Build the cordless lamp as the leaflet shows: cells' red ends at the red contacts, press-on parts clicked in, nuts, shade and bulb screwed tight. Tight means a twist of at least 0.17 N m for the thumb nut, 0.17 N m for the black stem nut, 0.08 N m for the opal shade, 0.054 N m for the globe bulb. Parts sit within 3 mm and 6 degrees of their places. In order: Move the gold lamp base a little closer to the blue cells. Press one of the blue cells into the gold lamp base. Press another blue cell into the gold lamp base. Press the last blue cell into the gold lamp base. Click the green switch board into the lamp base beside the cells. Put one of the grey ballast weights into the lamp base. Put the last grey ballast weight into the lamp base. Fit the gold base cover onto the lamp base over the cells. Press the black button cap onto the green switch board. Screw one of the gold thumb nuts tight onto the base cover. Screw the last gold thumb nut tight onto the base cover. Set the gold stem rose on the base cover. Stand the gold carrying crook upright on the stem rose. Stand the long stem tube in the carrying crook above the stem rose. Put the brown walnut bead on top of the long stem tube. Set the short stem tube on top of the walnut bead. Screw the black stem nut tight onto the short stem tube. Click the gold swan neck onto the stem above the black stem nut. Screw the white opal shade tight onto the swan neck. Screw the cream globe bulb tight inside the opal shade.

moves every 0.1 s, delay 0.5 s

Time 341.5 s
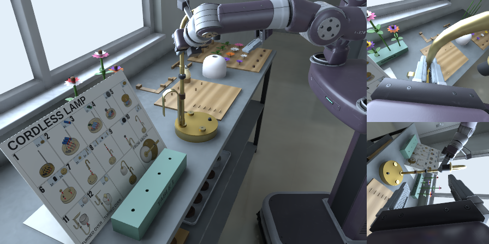C533 R552575501429526434481403482094e634505530 L498575472472558576594500535012e583545430

L503497499
L503499499500500499512
hold
hold
L501503500
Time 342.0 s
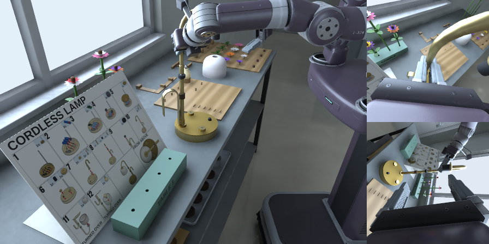C533 R552575501429526434481403482094e634504530 L498575472472558576594500534012e583544430

hold
hold
hold
hold
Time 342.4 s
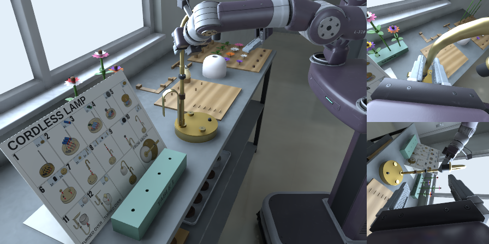C533 R552574501429526434481403482094e634504530 L498575472472558576594500535024e583544430

hold
L502499500
hold
L502499500
hold
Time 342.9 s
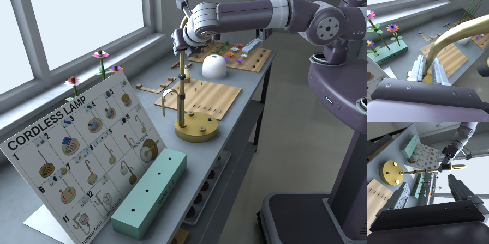C533 R552574501429526434481403482094e634504530 L498575472472559576594499535024e583544430

hold
R500504510504501500500 L503491493
R498510522509502500500 L505484484501499500500
R496515535514503500500 L505481471500497500500
R495520543518505501460 L503484460500495500500
R494522548521506501460 L499490453500493500500
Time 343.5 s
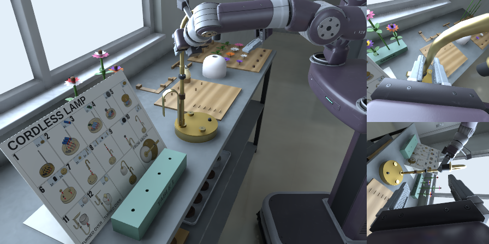C533 R552575501429526434481403482094e634504530 L498575472473559576594499535024e583544430

R493522549522506500460 L496497452500491500500
R493522550522506500460 L496499455500491500500
R494522551521506500464 L497499462500493500500e501504485
R495522552521506500500e491506510 L498500473500495500500e499506489
